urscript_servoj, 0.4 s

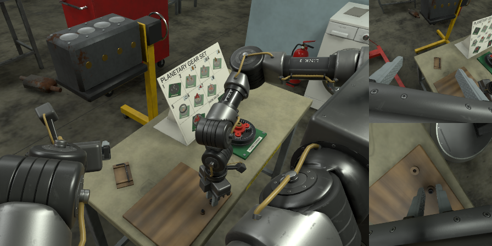R joints 79 -13 -116 94 -67 -12 124, 360 56 30, 0 0 -100, -95 31 0, 23. L joints 53 87 -30 132 -54 -3 -77, 491 382 403, 72 -40 -56, -53 -84 -8, 110. Torso joints 823. Base. Camera 45 527 821, 53 -56 -64, -72 -69 1
servoj([1.3875, -0.2251, -2.0214, 1.6346, -1.1737, -0.2049, 2.1710]) # right
rq_move(201) # right
servoj([0.9202, 1.5189, -0.5317, 2.3087, -0.9496, -0.0535, -1.3489]) # left
rq_move(0) # left
set_torso([0.823])
set_base([0.000, 0.000, 0.0000])

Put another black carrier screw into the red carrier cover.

servoj([1.3875, -0.2257, -2.0219, 1.6333, -1.1732, -0.2041, 2.1672]) # right
rq_move(254) # right
set_base([0.000, 0.000, -0.0002])
